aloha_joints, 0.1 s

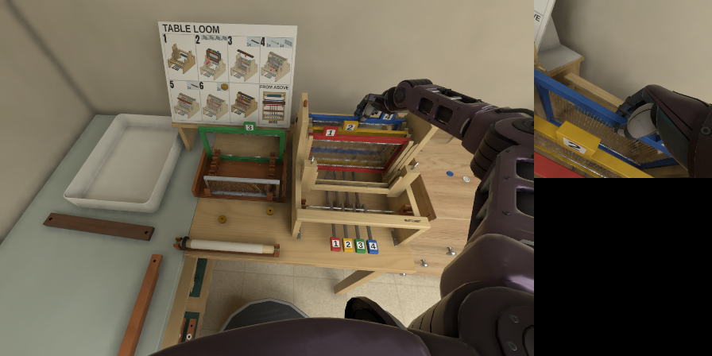R joints 77 55 -97 56 96 -31 20, 625 -397 995, 8 25 -96, 96 -27 1, 7, tips 13 29 105, 20 48 106, 6 49 105, -8 36 47, -18 35 43. Torso joints 779. Base. Head -10 56. Camera 122 -16 1489, 55 -9 -83, -17 -99 0
[1.349, 0.966, -1.688, 0.984, 1.680, -0.549, 0.350, 0.09, 0.013, 0.029, 0.105, 0.020, 0.048, 0.106, 0.006, 0.049, 0.105, -0.008, 0.036, 0.047, -0.018, 0.035, 0.043, 0.779, 0.000, 0.000, 0.000, -0.172, 0.975]

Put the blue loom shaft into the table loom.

[1.343, 0.964, -1.687, 0.982, 1.678, -0.542, 0.351, 0.00, 0.015, 0.044, 0.099, 0.018, 0.040, 0.103, 0.005, 0.042, 0.102, -0.008, 0.035, 0.048, -0.018, 0.035, 0.043, 0.780, 0.000, 0.000, 0.000, -0.172, 0.975]
